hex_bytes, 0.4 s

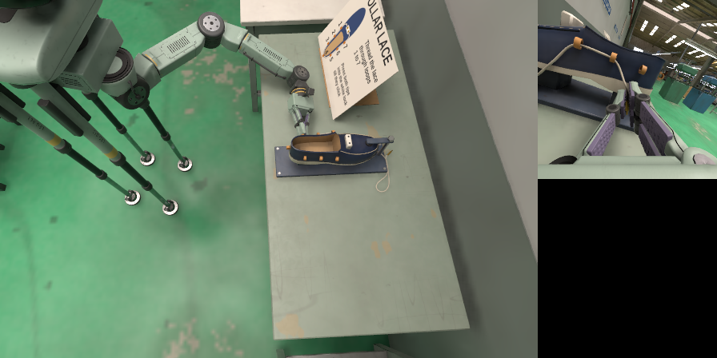R 125 952 542, 5 -4 -100, -93 -37 -3, 4. Base. Camera 1024, 0 93 36, 100 0 0

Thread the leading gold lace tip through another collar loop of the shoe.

8698697E59269184D8FFF800800800
